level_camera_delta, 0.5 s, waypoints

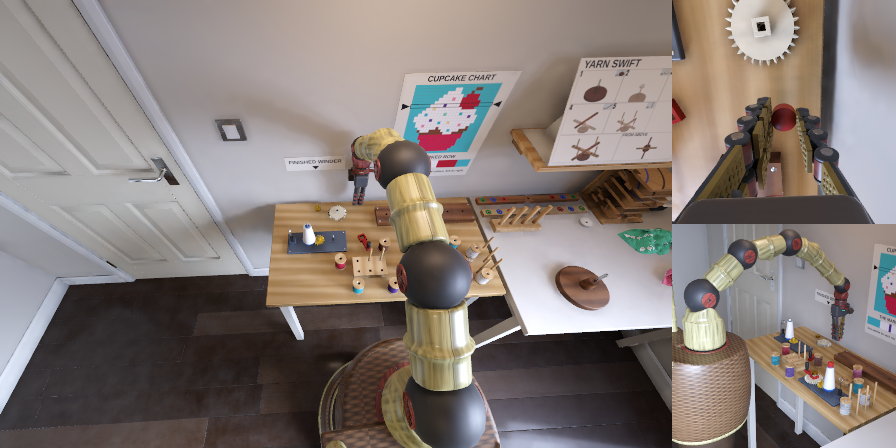R 95 897 754, 0 100 1, -5 -1 100, 24. Base. Camera 977, 0 82 57, 100 0 0

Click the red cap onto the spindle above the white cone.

R394410408499500500490
